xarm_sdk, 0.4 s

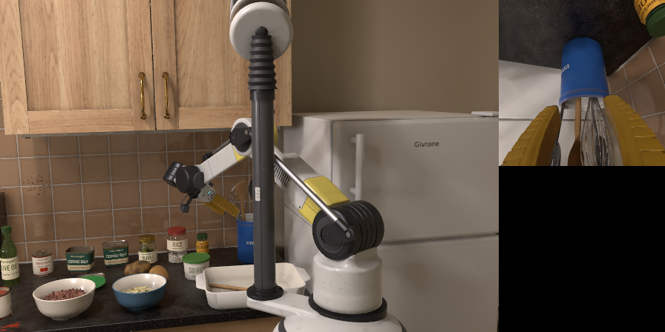R 430 621 196, 73 -31 -61, 31 94 -10, 64. Camera -989 -427 625, 82 55 -15, 56 -83 -2
arm.set_servo_cartesian([429.8, 621.2, 196.0, -170.4, 51.5, 169.3])
arm.set_gripper_position(492)

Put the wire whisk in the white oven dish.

arm.set_servo_cartesian([439.6, 637.0, 204.0, -167.8, 52.4, 160.0])
arm.set_gripper_position(488)
